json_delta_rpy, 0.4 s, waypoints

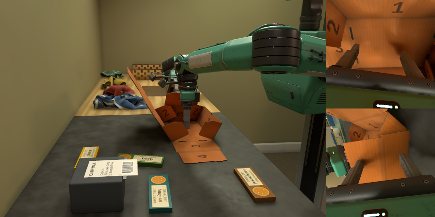R 551 -103 91, 11 80 -59, 5 -60 -80, 79. L 544 37 53, 0 0 -100, -24 -97 0, 90. Base. Camera 824 959 382, -20 -94 -28, -98 20 0

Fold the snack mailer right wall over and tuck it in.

{"right": {"position": {"x": 0.3, "y": 0.4, "z": -2.4}, "rotation": {"roll": -0.4, "pitch": 0.1, "yaw": 0.0}}, "left": {"position": {"x": -1.7, "y": 10.9, "z": 21.1}, "rotation": {"roll": 0.0, "pitch": 0.1, "yaw": -17.5}}}
